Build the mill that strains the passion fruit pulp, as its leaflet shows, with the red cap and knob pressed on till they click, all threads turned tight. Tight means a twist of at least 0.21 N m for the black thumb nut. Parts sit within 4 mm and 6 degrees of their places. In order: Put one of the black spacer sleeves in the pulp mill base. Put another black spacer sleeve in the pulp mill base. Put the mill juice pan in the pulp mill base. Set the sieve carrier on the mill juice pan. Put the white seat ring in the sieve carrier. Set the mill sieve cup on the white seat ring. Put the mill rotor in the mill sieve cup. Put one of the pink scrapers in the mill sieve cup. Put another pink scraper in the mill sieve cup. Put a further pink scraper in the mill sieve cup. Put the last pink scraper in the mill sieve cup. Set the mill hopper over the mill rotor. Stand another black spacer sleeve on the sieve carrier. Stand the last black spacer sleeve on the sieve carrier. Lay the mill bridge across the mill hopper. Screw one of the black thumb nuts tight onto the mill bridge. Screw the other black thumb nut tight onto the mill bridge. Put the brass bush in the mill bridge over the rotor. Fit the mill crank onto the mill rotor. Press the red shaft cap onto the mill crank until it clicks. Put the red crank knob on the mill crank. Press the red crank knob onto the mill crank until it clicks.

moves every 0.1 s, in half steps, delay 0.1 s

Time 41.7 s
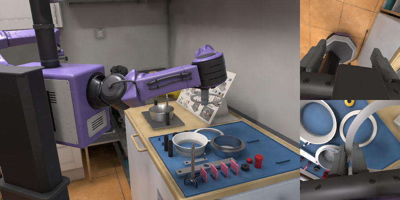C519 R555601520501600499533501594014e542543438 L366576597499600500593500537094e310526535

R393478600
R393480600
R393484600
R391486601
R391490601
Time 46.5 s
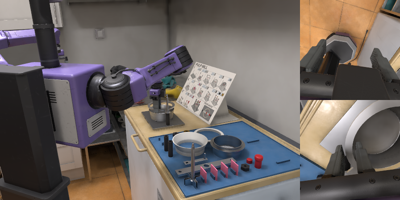C519 R504627568500600501533500594026e525545491 L366576597500600500593500537094e310526535

R500476500
R500452500
R500422500
R501402497500502500500
R509384495500508500500
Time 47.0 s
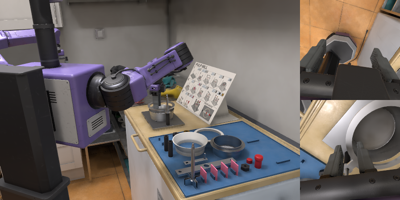C519 R504619568500600501533499594030e525541490 L366576597500600500593500537094e310526535

R519380489500516500500
R538392481498522501500
R559412469498522501500
R584444456498524501500
R606472446500524500500
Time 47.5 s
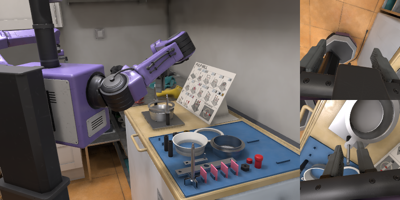C519 R511596565499600501544499590030e526532483 L366576597500600500593500537094e310526535

R619504440500526500500
R622526437500526500500
R620544437497528499500
R619554440497528499500
R615562441497528499500
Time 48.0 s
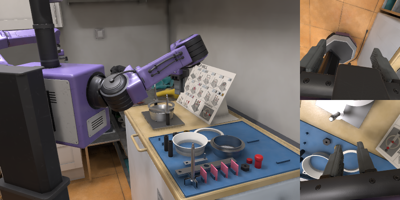C519 R535599552499600501560500580030e534533470 L366576597500600500593500537094e310526535

R614568444499526498500
R609576443500526500500
R608580444500526500500
R604586445500528500500
R601588448499528498500
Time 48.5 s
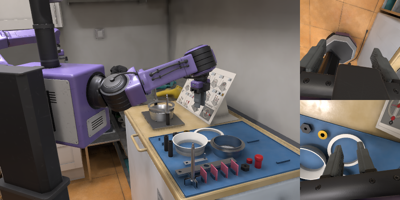C519 R559614541499600501575500567030e540541461 L366576597500600500593500537094e310526535

R594592453499526498500
R585590458499524498500
R563580468499520498500
R542562479501516497500
R520538491
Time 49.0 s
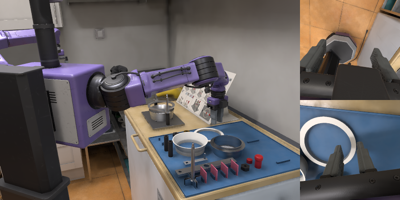C519 R576632532499600500585501552030e542550460 L366576597500600500593500537094e310526535

hold
hold
R498500501500500500500
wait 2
R500516500
R498530501
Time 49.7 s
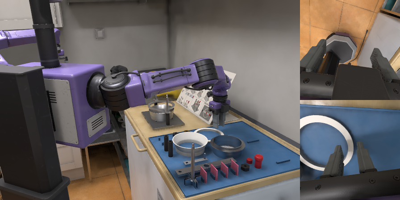C519 R578636531500600500587500550030e542552461 L366576597500600500593500537094e310526535

R498540501
R499538503
R500526500
hold
R500502500501500502500
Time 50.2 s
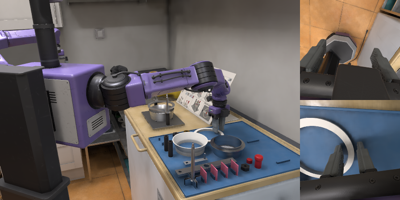C519 R578643531500600500587500550030e542555463 L366576597500600500593500537094e310526535

hold
hold
hold
R500500500500500500470
hold
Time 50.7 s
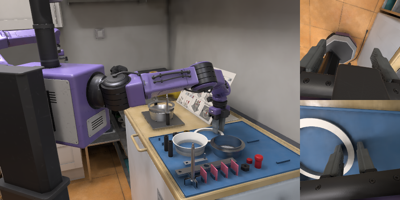C519 R578643532499600500587501550030e542555463 L366576597500600500593500537094e310526535

hold
hold
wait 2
R500478500500502500500
R497454503500504500500
R487420511500512500500
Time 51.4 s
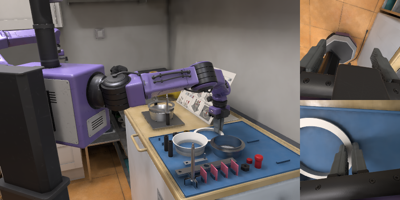C519 R578641532499600500587500550013e542555463 L366576597500600500593500537094e310526535

R476398521498518501500
R461384535498524501500
R451382547498526501500
R441386556500526500500
R436390560500526500500
